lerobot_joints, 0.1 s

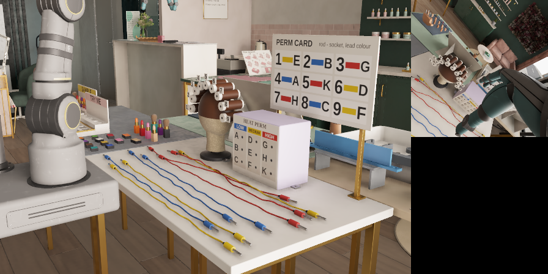R joints -40 5 -12 54 -15 87 24, 432 163 538, 0 0 -100, 100 0 0, 81, tips 13 -10 103, 18 89 104, 3 89 105. Torso joints 579. Base. Camera -204 -1055 486, 53 81 -25, 83 -55 0
{"j1.pos": -40.1, "j2.pos": 5.1, "j3.pos": -12.5, "j4.pos": 54.1, "j5.pos": -15.3, "j6.pos": 87.5, "j7.pos": 24.0, "grip.pos": 100, "thumb_x.pos": 12.6, "thumb_y.pos": -10.3, "thumb_z.pos": 103.3, "index_x.pos": 17.8, "index_y.pos": 89.0, "index_z.pos": 104.3, "middle_x.pos": 3.4, "middle_y.pos": 89.0, "middle_z.pos": 105.3, "t1.pos": 578.6, "forward.pos": 0.0, "left.pos": 0.0, "turn_left.pos": 0.0}

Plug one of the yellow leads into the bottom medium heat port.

{"j1.pos": -40.1, "j2.pos": 5.1, "j3.pos": -12.5, "j4.pos": 54.1, "j5.pos": -15.3, "j6.pos": 87.5, "j7.pos": 24.0, "grip.pos": 85, "thumb_x.pos": 12.6, "thumb_y.pos": -10.3, "thumb_z.pos": 103.3, "index_x.pos": 13.8, "index_y.pos": 89.0, "index_z.pos": 104.3, "middle_x.pos": 4.4, "middle_y.pos": 46.0, "middle_z.pos": 88.2, "t1.pos": 578.6, "forward.pos": 0.0, "left.pos": -0.2, "turn_left.pos": 0.0}
